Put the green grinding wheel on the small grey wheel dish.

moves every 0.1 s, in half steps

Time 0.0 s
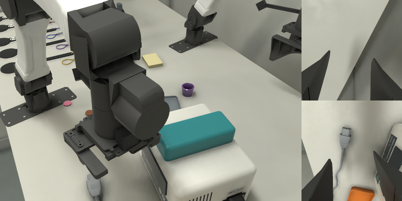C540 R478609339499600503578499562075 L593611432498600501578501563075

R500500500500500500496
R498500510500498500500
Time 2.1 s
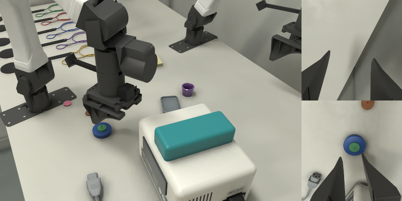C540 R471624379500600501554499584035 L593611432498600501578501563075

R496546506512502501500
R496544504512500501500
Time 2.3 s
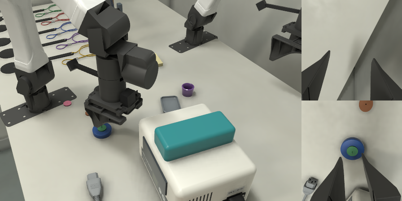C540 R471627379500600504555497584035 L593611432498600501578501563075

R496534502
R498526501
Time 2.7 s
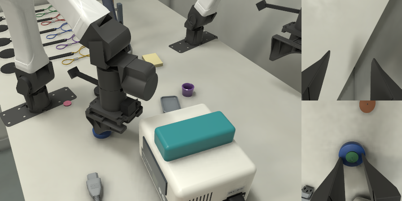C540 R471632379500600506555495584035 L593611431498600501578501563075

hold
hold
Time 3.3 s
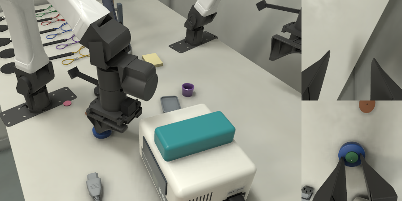C540 R471632379501600506555494584029 L593611432498600501578501563075

R495514503503500501497
hold
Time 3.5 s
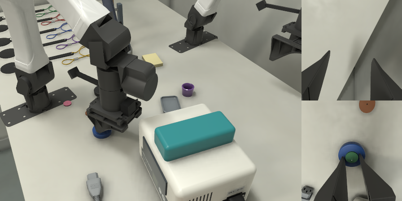C540 R471632379501600506555494583027 L593611431498600501578501563075

R495514503503500501497
hold
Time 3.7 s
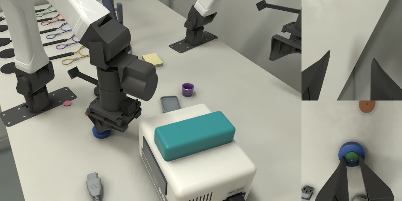C540 R471632379501600506555494583024 L593611432498600501578501563075

R496514504503500501497
hold
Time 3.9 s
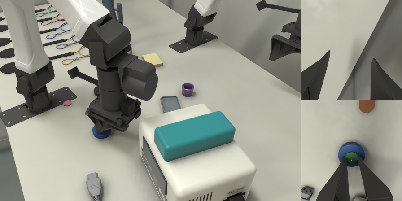C540 R471632379501600506555494583021 L593611432498600501578501563075

R495514503503500501497
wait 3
R500496500502500499500
R505480497499500498500
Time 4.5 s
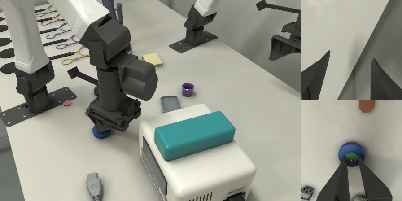C540 R471631379501600507555494583021 L593611432498600501578501563075

R506472495498500496500
R510468493
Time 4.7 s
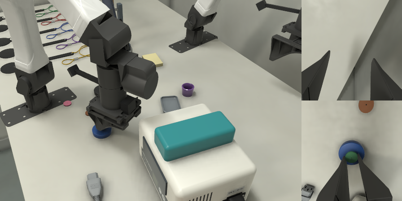C540 R471630379500600507555494583021 L593611432498600501578501563075

R512464496
R516460501498498496500
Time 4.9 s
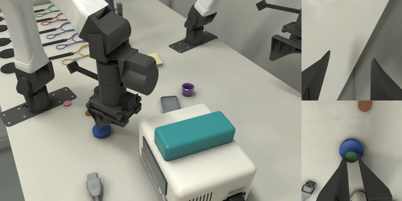C540 R472628379500600507555494584021 L593611432498600501578501563075

R534458514499494498500
R556458532500490500500
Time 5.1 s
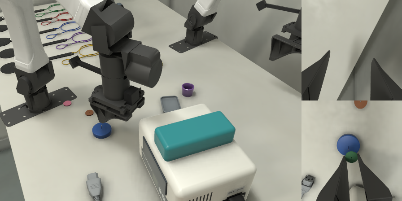C540 R475623381501600506553494585021 L593611432498600501578501563075

R580466547501486502500
R591476553502484504500
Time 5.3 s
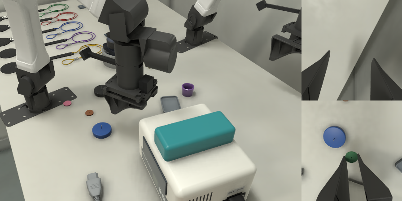C540 R483620385500600506549494587021 L593611431498600501578501563075

R601488559500482504500
R603494562499482503500
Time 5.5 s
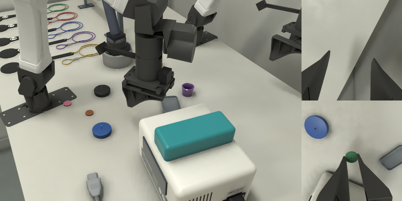C540 R492619390499600506543495590021 L593611432498600501578501563075

R603504567499482503500
R600512566499482503500
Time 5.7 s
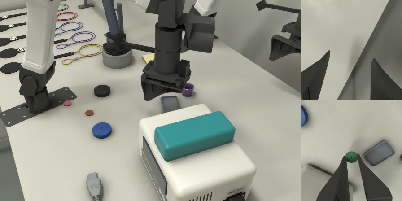C540 R502619396499600506538495592021 L593611432498600501578501563075

R591528561499484503500
R579540554497486504500
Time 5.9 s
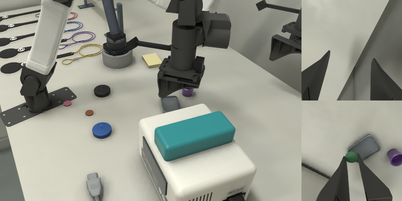C540 R508621400499600506534495594021 L593611431498600501578501563075

R548548538497490504500
R521548523498494505500
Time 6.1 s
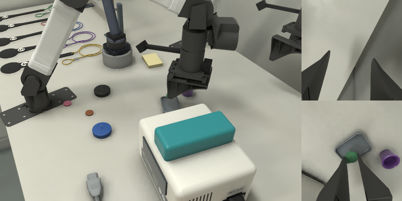C540 R514626405497600506530495595021 L593611432498600501578501563075

R505534511
hold
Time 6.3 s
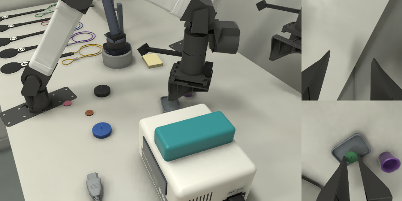C540 R515628405497600506530495595021 L593611432498600501578501563075

hold
hold
R496524493
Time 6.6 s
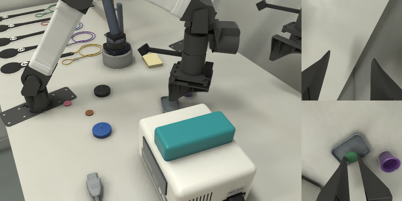C540 R515628405497600506529495595021 L593611432498600501578501563075

R495536487
R495544489
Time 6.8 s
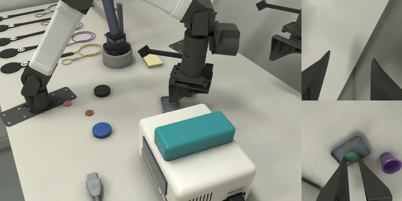C540 R515630404497600506530495595021 L593611431498600501578501563075

R496540491
R496534491
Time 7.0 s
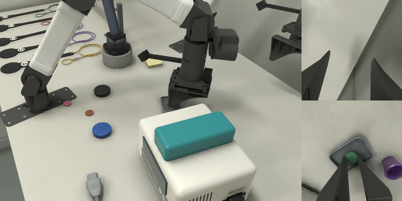C540 R515633404497600506530495595021 L593611432498600501578501563075

R496526491
R496522491
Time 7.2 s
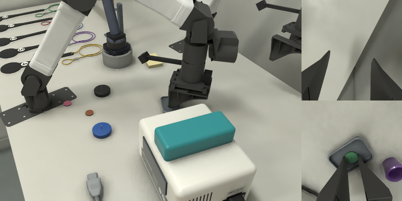C540 R515634404497600506530495595021 L593611432498600501578501563075

hold
hold
R494522492499500503507
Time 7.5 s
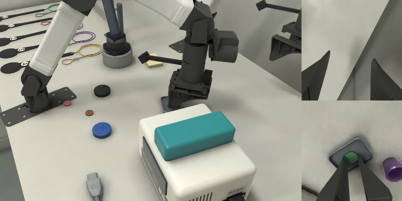C540 R515634404497600506530495595023 L593611432498600501578501563075

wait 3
R498510492498500501500
R503488492497500499500
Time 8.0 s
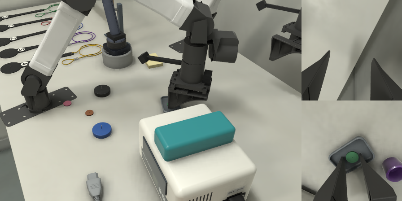C540 R515634404497600506530495595028 L593611432498600501578501563075

R505462493498500496510
R507436492498500496500
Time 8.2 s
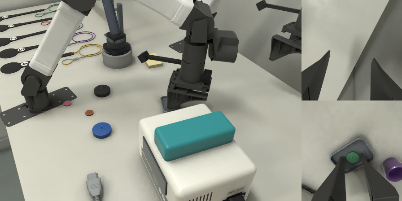C540 R514632404496600506530496595038 L593611432498600501578501563075

R512412492497500495514
R511392495
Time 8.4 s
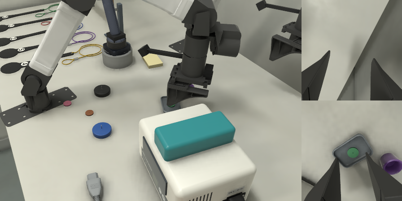C540 R515626404495600506530496595052 L593611432498600501578501563075

R508396494
R503420492498500496500
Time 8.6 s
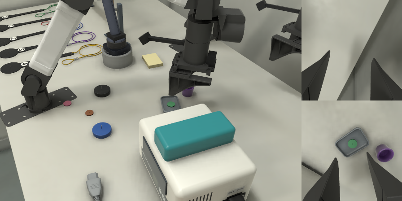C540 R515618404496600506530496595052 L593611431498600501578501563075

R499452494
R501472493
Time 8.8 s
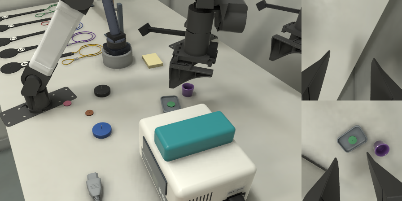C540 R515613404496600506530496595052 L593611432498600501578501563075

hold
hold
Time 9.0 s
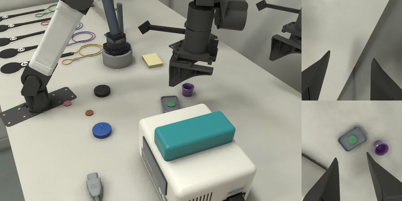C540 R515612404496600506530496595052 L593611432498600501578501563075

hold
hold
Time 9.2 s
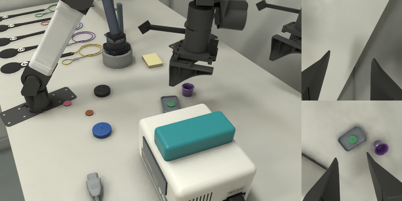C540 R515612404496600506530496595052 L593611432498600501578501563075

hold
hold
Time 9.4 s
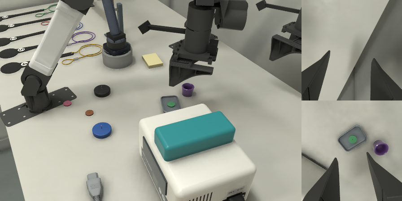C540 R515612404496600506530496595052 L593611432498600501578501563075

hold
hold
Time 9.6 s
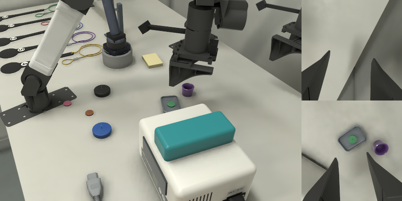C540 R515612404496600506530496595052 L593611432498600501578501563075

hold
hold
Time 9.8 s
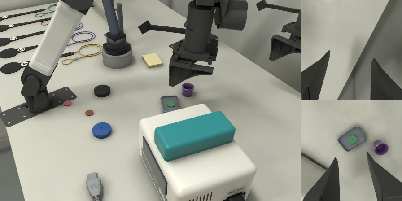C540 R515612404496600506530496595052 L593611432498600501578501563075

done
